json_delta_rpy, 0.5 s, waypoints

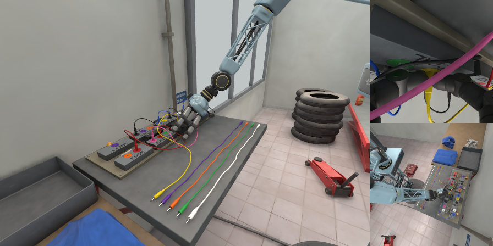R 767 -165 46, 63 34 -70, -47 88 0, 2, tips 0 -15 159, 30 98 175, 0 9 161, -30 98 174. Base. Camera 416 526 378, 39 -84 -39, -91 -40 -5

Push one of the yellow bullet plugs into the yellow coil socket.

{"arm": {"position": {"x": 2.1, "y": 0.7, "z": 9.4}, "rotation": {"roll": 0.0, "pitch": 0.2, "yaw": 0.0}, "grip": 0.11, "thumb": {"thumb_x": 0.0, "thumb_y": -5.2, "thumb_z": -1.2}, "index": {"index_x": 0.0, "index_y": 26.0, "index_z": -18.0}, "middle": {"middle_x": 0.0, "middle_y": 9.2, "middle_z": -0.6}, "ring": {"ring_x": 0.0, "ring_y": 26.0, "ring_z": -17.0}}}
